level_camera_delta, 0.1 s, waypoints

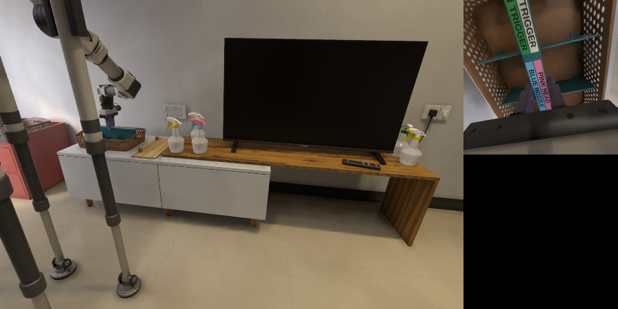R -732 396 1353, -1 100 0, -15 0 -99, 25. Base. Camera 905, 1 38 93, 100 -3 0

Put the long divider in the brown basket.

R501525501500501500475 B501500500
